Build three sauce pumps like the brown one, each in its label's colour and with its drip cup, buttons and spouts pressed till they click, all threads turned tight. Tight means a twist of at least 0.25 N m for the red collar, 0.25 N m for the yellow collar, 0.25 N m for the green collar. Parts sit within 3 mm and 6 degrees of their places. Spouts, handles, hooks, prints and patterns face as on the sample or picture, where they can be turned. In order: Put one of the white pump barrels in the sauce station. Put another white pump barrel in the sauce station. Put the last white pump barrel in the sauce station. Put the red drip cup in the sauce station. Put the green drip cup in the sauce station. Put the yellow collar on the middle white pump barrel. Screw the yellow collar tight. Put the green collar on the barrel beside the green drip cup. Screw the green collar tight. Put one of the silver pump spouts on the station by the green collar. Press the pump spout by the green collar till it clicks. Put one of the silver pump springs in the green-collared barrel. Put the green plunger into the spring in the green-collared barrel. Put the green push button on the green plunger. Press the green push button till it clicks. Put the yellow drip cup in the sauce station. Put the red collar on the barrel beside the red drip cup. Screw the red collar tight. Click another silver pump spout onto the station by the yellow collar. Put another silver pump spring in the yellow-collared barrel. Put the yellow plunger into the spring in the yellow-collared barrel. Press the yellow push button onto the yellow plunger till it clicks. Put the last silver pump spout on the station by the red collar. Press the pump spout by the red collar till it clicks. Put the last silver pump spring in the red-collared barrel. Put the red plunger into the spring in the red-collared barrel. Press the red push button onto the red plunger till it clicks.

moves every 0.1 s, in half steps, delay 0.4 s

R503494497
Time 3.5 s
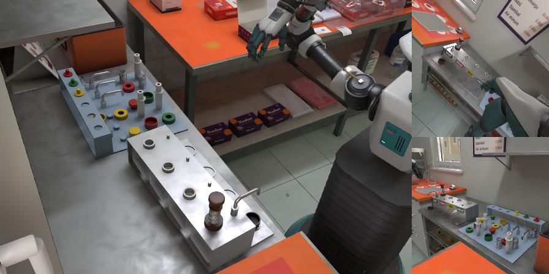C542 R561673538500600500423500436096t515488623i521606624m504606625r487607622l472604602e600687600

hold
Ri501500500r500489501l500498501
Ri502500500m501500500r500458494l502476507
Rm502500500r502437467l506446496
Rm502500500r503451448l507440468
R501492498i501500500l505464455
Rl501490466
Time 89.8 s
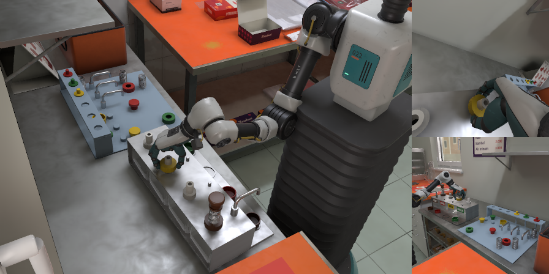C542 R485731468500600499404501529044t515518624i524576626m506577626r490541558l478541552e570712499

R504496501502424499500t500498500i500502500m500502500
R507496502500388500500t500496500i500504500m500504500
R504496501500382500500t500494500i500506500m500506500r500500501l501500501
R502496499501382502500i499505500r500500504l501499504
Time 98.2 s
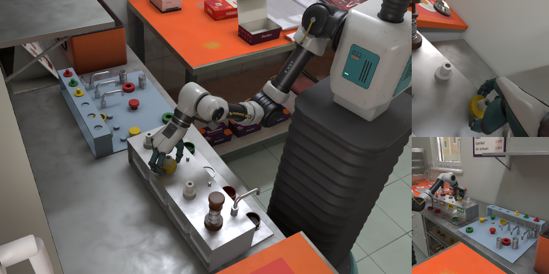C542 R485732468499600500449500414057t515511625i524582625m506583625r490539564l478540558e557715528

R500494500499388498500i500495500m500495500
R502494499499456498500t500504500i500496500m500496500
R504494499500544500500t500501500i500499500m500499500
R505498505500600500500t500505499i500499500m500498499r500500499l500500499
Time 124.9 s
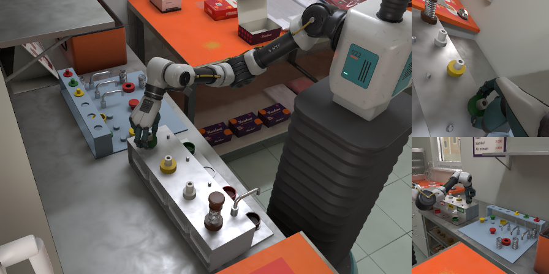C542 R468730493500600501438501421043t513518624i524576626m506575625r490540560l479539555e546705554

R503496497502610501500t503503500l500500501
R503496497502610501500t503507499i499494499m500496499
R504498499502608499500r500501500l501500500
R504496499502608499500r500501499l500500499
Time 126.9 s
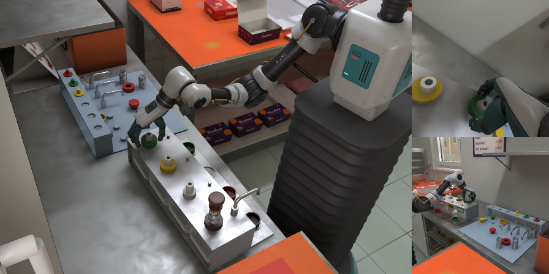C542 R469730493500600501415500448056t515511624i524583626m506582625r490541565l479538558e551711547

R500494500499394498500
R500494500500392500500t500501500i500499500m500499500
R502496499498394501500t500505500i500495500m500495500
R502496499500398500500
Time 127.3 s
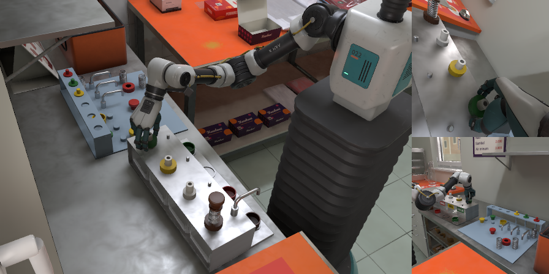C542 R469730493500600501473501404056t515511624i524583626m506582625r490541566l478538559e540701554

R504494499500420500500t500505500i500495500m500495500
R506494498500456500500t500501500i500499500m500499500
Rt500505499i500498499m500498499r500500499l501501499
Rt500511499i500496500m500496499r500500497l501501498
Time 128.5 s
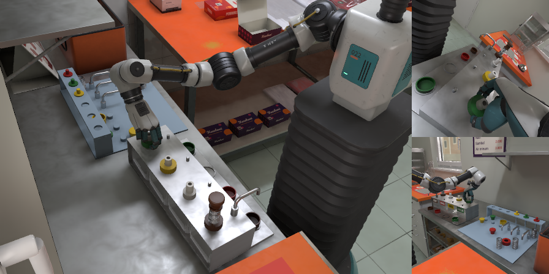C542 R468730493500600500561500421043t515517624i523575625m506574625r490540561l479540555e527687531

R504498499500608500500t502505500m500498500
R504498499500608500500t502504499i499498499r500501500l500500501
R504498499498608501500t502503499m500498499r500500502
R504498499501608502500i500498500r500500503l501499503
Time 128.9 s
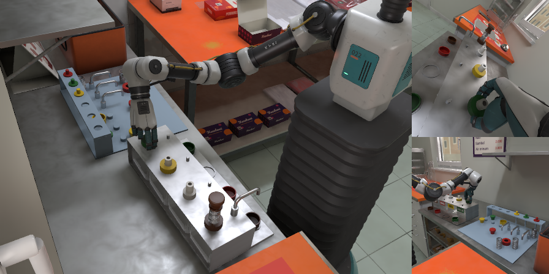C542 R468730493500600501507501400043t514517624i524576626m506576625r490541558l478541553e535697548

R504498499501608502500t503506500i500497500m500497499r500500503
R502496499500610500500t503511499i500495500m500494499r500500501
R502498499502608499500t504515498i499492499m500492498r499501498l500501498
R502498499502608499500
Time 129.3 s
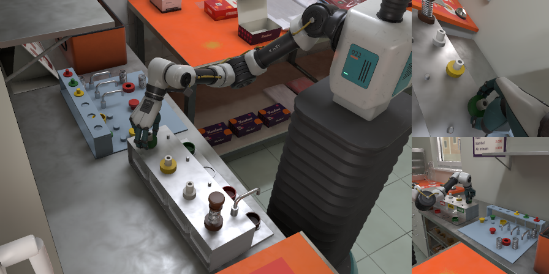C542 R469730493500600500437501422044t514516624i524576625m506576625r490541560l478540554e546706554

R502498499502608501500t503512498i499493499m499493499r500501497
R504498499502608499500t502510499i499495499m499495499r500501497l500501498
R504498499504608499500t501509499
R502498499504608499500t501507499i500496499m500496499
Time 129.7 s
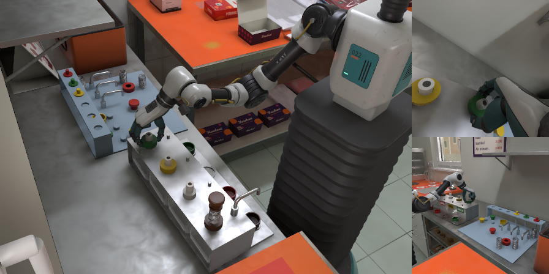C542 R468730493501600499401501487043t515518624i524575626m507576625r490542559l478541553e555714536

R504498499504610499500
R504498499502608499500t501507499r500500501
R504496499502550499500t501503500i499498500m500498500r500500501
R504496499501468498500t501500500i500501500m500501500r500500499
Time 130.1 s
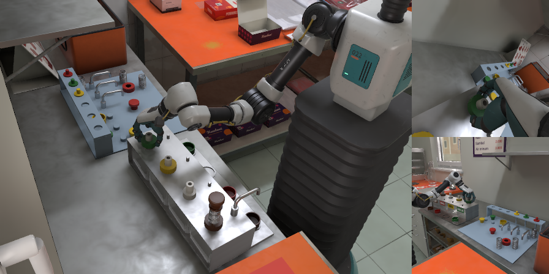C542 R468730493500600499419501558043t515517624i524576625m506575625r490543556l478542551e554711516

R504496499501410498500t501497500i500503500m500502500r500500499
R504496501500394500500t500496500i500504500m500504500
R504496499501392502500t499495500i500505500m500506500r500499502l500499501
R502496499501394502500r500499504l501498505
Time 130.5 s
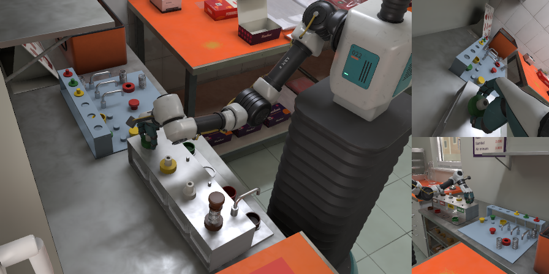C542 R468730493501600500442501581045t515516624i523576625m506576625r490543557l478542551e551706509

R502496499500394500500i500502500m500502500r500499503l500499504
R502496499500394500500r500499506l500499502
R502496501500392500500l500500502
R502496501498392501500m501500500r500499505
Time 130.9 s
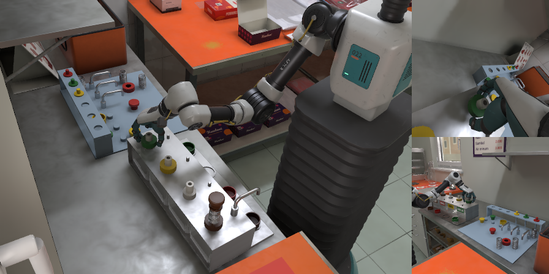C542 R469730493500600501402500519055t515512624i524582625m506582625r490542559l478541553e556714525

R504496501498394499500r500500502
R502496499499394498500r500500501l500500502
R502496499499392498500
R500496500499394498500
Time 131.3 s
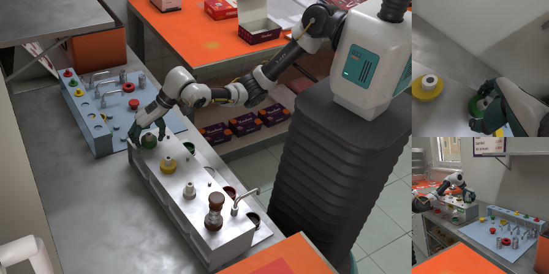C542 R468730493500600501416500446056t515511624i524582625m506582625r490540565l478540557e551711548

R501496502499392498500
R500496500498392499500t500503500i500497500m500498500l501499501
R502496499498396499500t500505500i500495500m500495500
R502494499500400500500t500505500i500495500
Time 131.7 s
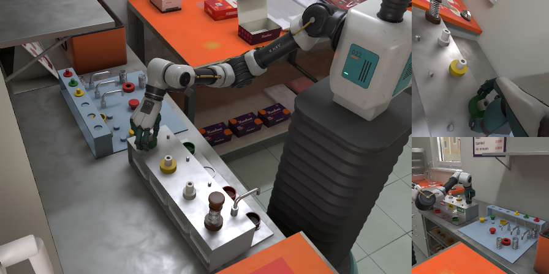C542 R469731493499600502475501403056t515511624i524582625m507582625r490540566l478540559e540701554

Rt500504500i500496500m500495500
R504494499500514500500t500502500i500499500m500499500
R505498503500574500500t500507499i500497500m500498499r500500499l500500499
R505496505500600500500t501513498i499495499m499496498r500500497l500500497
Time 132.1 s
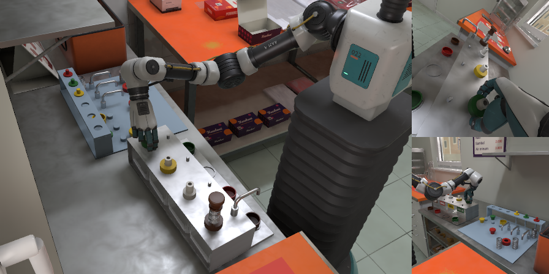C542 R468731493500600500546500411048t515515624i524578625m507578625r490540566l479539559e529691537

R504496501500608500500t501514498i499494499m499494499l501500497
R503496497501610502500t502513498i499491499m500491499r500500497
R503496497501608502500r500500497l501501498
R503496497501608502500m500492498l500500498
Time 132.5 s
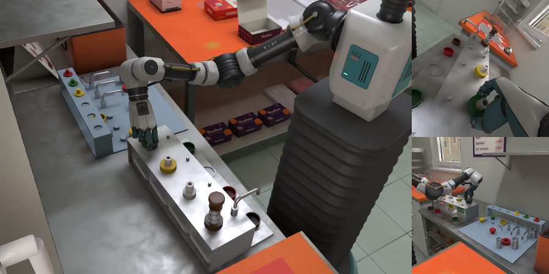C542 R468731493500600501515501401044t514518624i524577625m506577625r490540564l479539558e534696547

R504496499498608501500t503511499i499493499m500494499r500500497l500500498
R504496499501610502500t503509499i499495499m500495499l500500498
R502496499501610502500t503507499i499496499m500496499r500501497l500501498
R504496499502610501500t503506499m500497499l500501498
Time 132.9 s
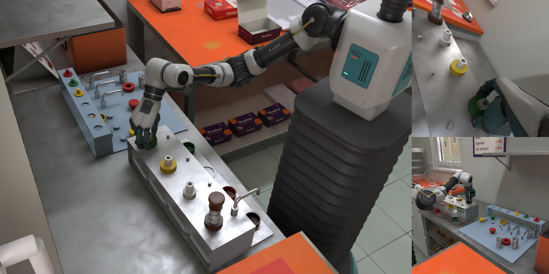C542 R468731493500600501443501418043t513518624i524576625m506576625r490540561l479540555e545705555

R504496499502610499500m500496499
R502496499502610499500t502509499i499494499m500494498r499501499l500501499
R502496499502610499500t502512498i499491499m500492498
R504496499502610501500t502513498r500501499
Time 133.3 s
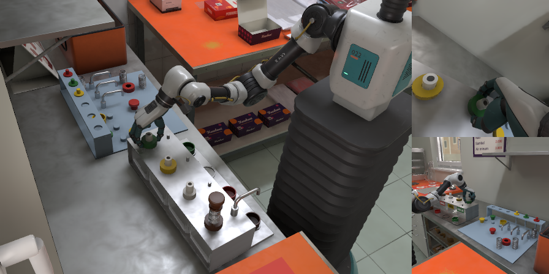C542 R468731493501600500402500479044t514518624i524576625m506576625r490541558l479540552e554714538

R504496499502610501500r500501499
R503496497502610499500
R504496499502578499500t501508499i499495499m500496499
R504494499502500499500t500501500i500499500m500499500
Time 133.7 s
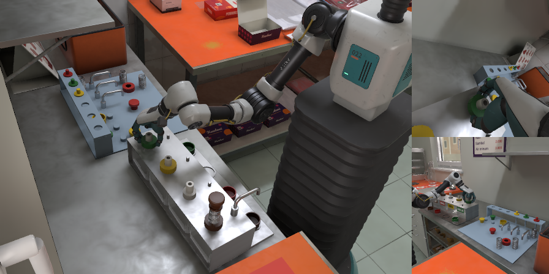C542 R468731493501600499415501552043t515518624i524576625m506576625r490542557l478541551e555712517

R504494499500430500500t500498500i500502500m500502500r500499500
R504496499500398500500t500496500i500504500m500503500
R504496499501392502500t500495500i500505500m500505500r500499502l500499501
R502496499501394502500l500499504
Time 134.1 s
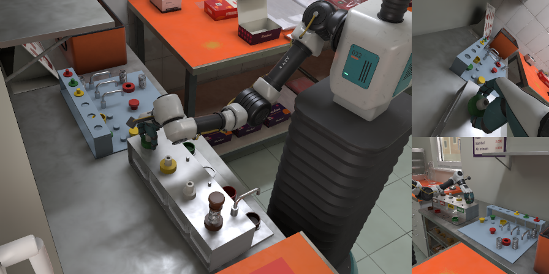C542 R468731493501600500447501585044t515517624i524576625m506576625r490542556l478541551e550705508

R502496499500394500500r500499506l500499503
R502496499500392500500r500499504l501499506
R502496501498392501500l501499504
R502496501498394501500r500500502l501499503
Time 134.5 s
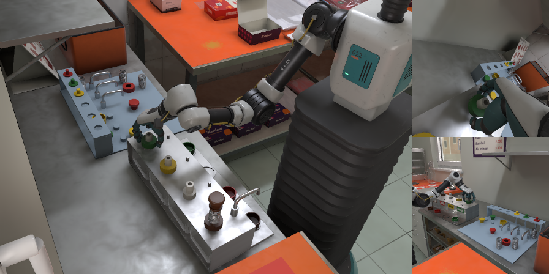C542 R469731493501600501404501527054t515512624i524581625m506581625r490541558l478540553e556714524

R502496501498394501500r500500502l500500502
R502496499500392500500r500500502
R502496499499394498500r500500502
R500494500499394498500r500500502
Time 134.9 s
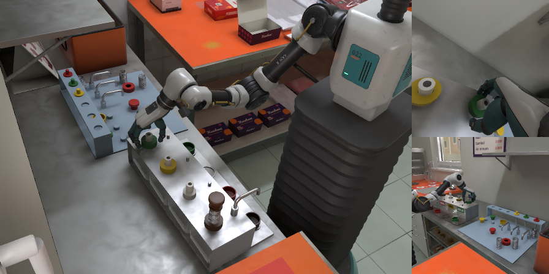C542 R469731493500600501412501453055t515512624i524582625m506582625r490540563l479539558e552712545

R500494500498394499500
R500496500498392499500
R500496500499392498500t500505500i500495500m501495500
R502496499500398500500
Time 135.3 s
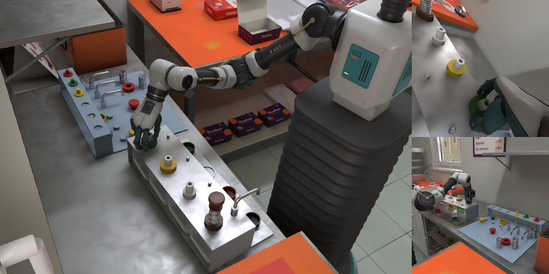C542 R469731493499600501476501403055t515512624i524582625m506582625r490540566l478539560e541702554

R504494499500410500500t500505500i500495500m500495500
R506494498500444500500t500502500i500499500m500499500
Rt501506500i500498500m500498500r500501499l500500499
Rt501512498i499496499m500496499r500500497l501500497
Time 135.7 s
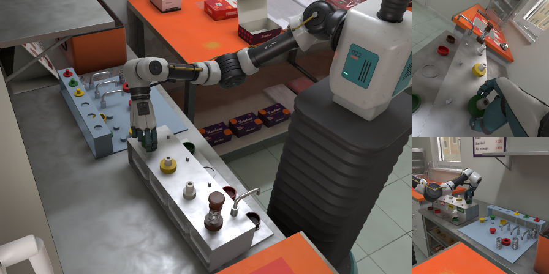C542 R468731493500600500540500409048t515515624i524578625m507578625r490540566l478539560e530692538

Rt501515498i499494499m500495499r500500497
Rt501516498i499493499m500493499r500500497l501501497
R502496499501524502500i500492499r500500497
R502496499501560502500r500500497l500500498
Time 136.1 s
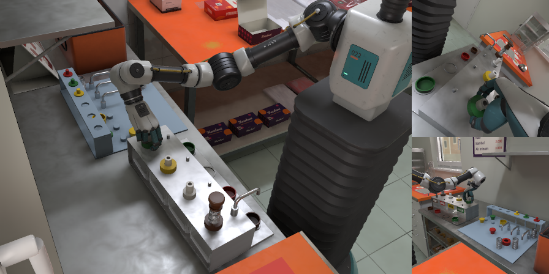C542 R468731493500600500562500421044t515516624i524576625m506576625r490540565l479539558e527687530

R504496501500590500500t500512498i499495500m499496499r500500497l500500498
R504498501500602500500t500509499i499496500m499497499r500500497l500500498
R504498501500606500500t501506499i499497500m500498499r500501498l500501498
R504498499498608501500t502505499i500498499m500498499
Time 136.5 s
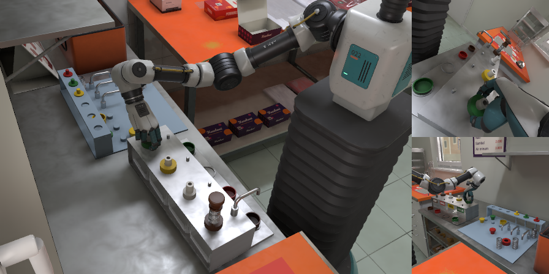C542 R468731493499600501546501411042t515517625i524575625m507575625r490540561l479540555e529691536

R504498499498608501500t503504500i500498500m500498500r499502500
R504498499500608500500t503505500i499497500r499501501l500500501
R504498499500610500500t503509499i499495499m500495499
R501498498502608499500t503511498i499494499m500494498r500501500l501500500
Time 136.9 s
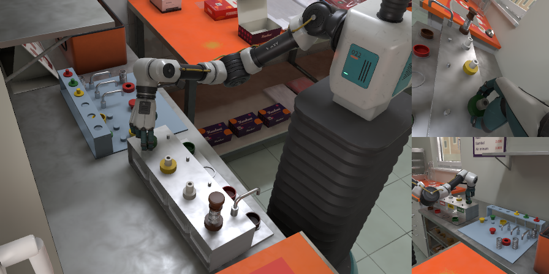C542 R468731493500600501475501403044t514517624i524576625m506576625r490541558l479541553e540701554

R502498499502608499500t503509499m500495499r500501498l500501498
R502498499502608501500t503508499i500495499
R504498499502608501500t503509499r500501498
R504498499504608499500
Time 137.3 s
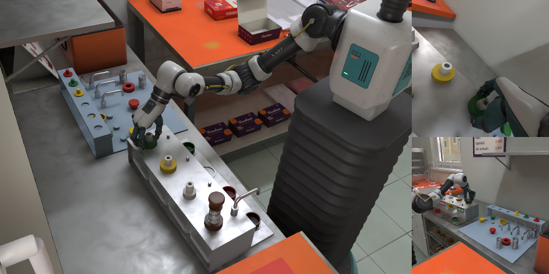C542 R468731493501600500416500446043t514518624i524576625m506576625r490542559l478541553e551711548

R504498499503608497500t503508499i499495500
R504498499501610498500
R503498497502610499500
R503498497504610499500t502507499m500496499
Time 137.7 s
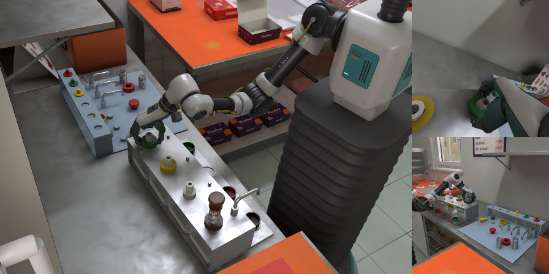C542 R468731493500600499402500518043t515518624i524576625m506576625r490543557l478542552e556714527

R503496497504570499500t501504500i500498500m500498500
R504496499501490498500t500501500i501500500m500499500
R504496499499424498500t501498500i500502500m500502500
R504496501501398498500t501496500i500504500m500504500
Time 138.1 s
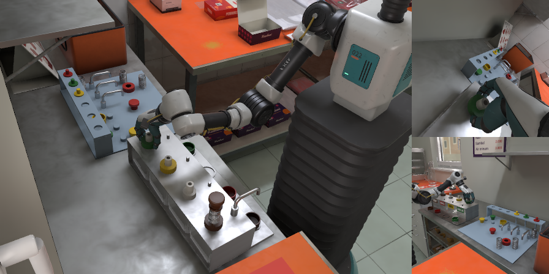C542 R468731493500600499442501581043t515517624i524576626m506576625r490543556l478542551e551706510

R504496499502392499500t500494500i499506500m500506500r500499502l500499501
R504496499500392500500t500496500i500504500r500498503l500498504
R504498499500394500500r500499503l501498505
R502496499500394500500r500497504l501500503
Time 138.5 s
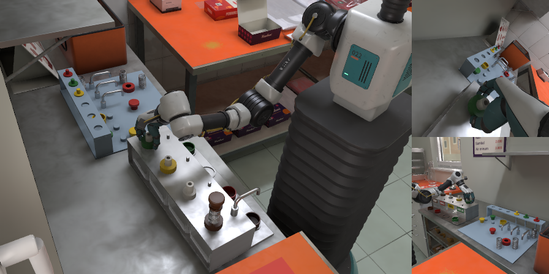C542 R468731493501600500419501559048t515515625i524578626m506578625r490543556l478542551e554711515

R502496499498392501500r500499506l500501503
R502496501498392501500l500500502
R504496501500394500500
R502496499499394498500
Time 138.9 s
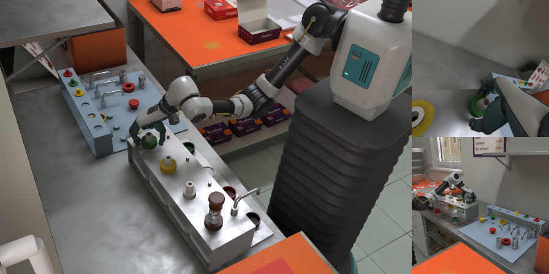C542 R468731493501600501401501487056t515511625i524582626m506583625r490541561l478540556e555714535

R502496499499392498500r500500501l501500501
R500496500498394499500
R501496502498392499500l500499501
R501496502499392498500l500499501
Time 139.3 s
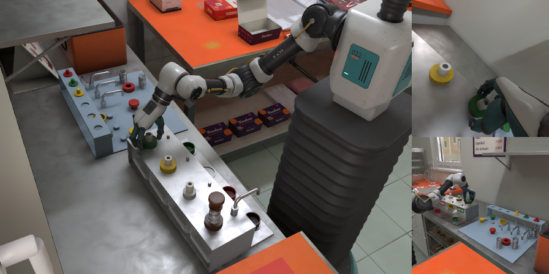C542 R469731493500600502437501422056t515511624i524582626m506583625r490540565l478540558e547707553

R502496499499396498500t500505500i500495500m501495500
R501496498500398500500
R504494499500422500500t500505500i500495500m500495500
R504494499500492500500t499500500i500499500m500499500
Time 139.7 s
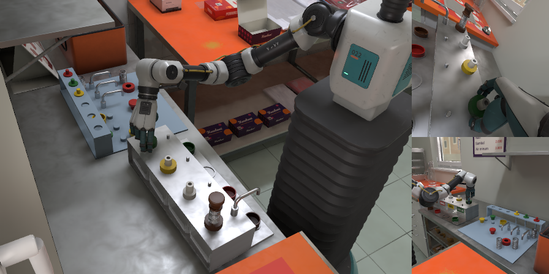C542 R468731493499600501507501400056t515511624i524582626m506583625r490540566l478539559e535697548

R504496501500560500500t500505499i500497499m500498499r500500499
R505498505500596500500t500511499i499495499m500496499r500500497l501500498
R505496503500606500500t501515498i499493499m500494499
R504496499500610500500r500500497l501500497
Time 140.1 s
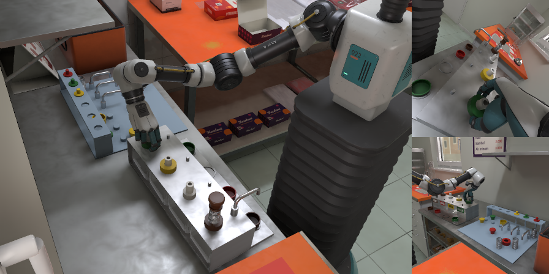C542 R468731492499600500550500414048t515514625i524577626m506577625r490540566l479539560e529690535

R503496497500610500500t503513498i499491499m500491498r500500497
R503496497501608502500r500500497l501500497
R503496497501608502500t503512498i499492499r500500497
R502496499501608502500t503510499i499494499m500494499r500500497l500500498
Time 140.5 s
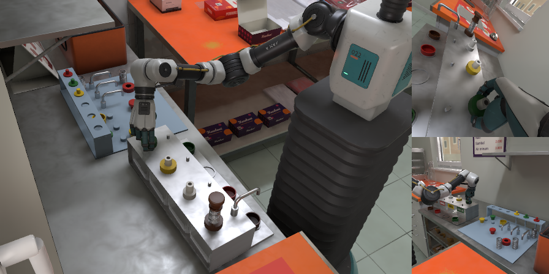C542 R469731493500600501482501402043t514518624i524576625m506577625r490540563l479539557e539700553

R502496499501610502500t503508499i499495499m500495499r500501497l500500498
R504496499501608502500t503506499i499496499m500496499l500501498
R504496499502610501500t502505499
R502496499502610499500r499502500l500501500
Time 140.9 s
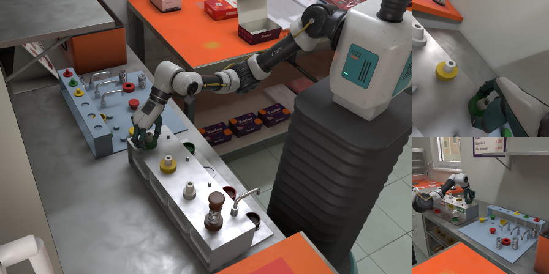C542 R468731493501600500420501440043t514518624i524575625m507576625r490540559l479539554e550710550

R504496499502608499500t501509499i499494500m499494499r499502500l500501500
R504496499502610499500t502514498i499492499m499492498r500501499l500501499
R504496499502610499500r500501499
R504496499502608499500t501513498m500493498r500501499l500501499
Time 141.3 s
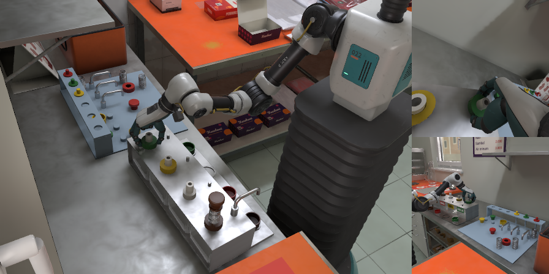C542 R468732493501600500401501511044t515517624i524576625m507576625r490541557l479540552e556715529

R504496499502596499500t501509499i500495499m500495499
R504496499502524499500t500503500i500498500m500498500r500499500
R504494499502448499500t500499500i500501500m500501500l500499501
R504496499500402500500t500497500i500503500m500503500
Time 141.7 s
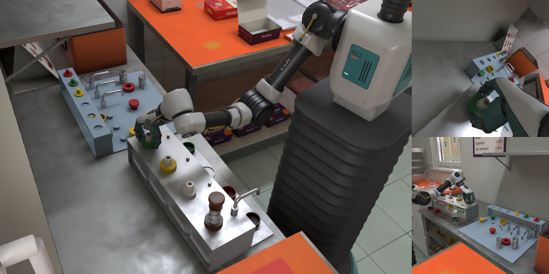C542 R468732493501600499436501577043t515517624i524575625m506576625r490543557l478541551e552708511

R504496501501392502500t500495500i500505500m500505500
R504496501501392502500t500495500i500506500m500505500r500499504l501499503
R502496499501392502500t500497500i500504500
R501496498500392500500m501501500
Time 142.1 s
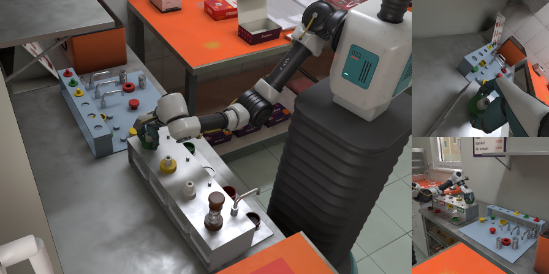C542 R468732493501600500424501565046t515516624i524577625m506578625r490542557l478541552e553710514

R502496499500392500500r500500502l500500502
R502494499498392501500r500500502
R502494499498392501500r500500502l500500502
R502496501498392499500r500500502
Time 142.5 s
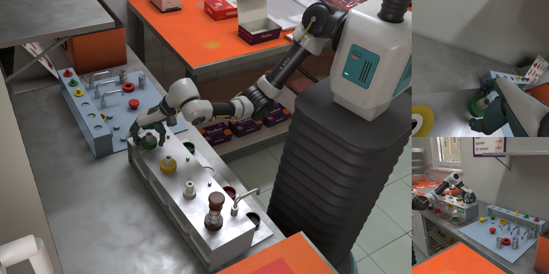C542 R468732493501600501400501495056t515511624i524583625m506582625r490541561l479540555e556715533

R502496501499394498500r500500502l500500502
R502496499499394498500r500500502
R502496499498392499500r500500502
R500496500498394499500l501500501
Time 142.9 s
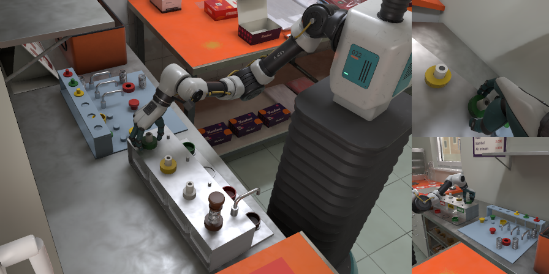C542 R469732493500600501431501427056t515511624i524583625m507582625r490541563l478540557e548708552

R500494500498394501500t500505500i500495500m500495500r500499501l501499501
R501494498500398500500
R502494499500404500500t500505500i500495500m500495500
R504494499500432500500t500501500i500499500m500499500
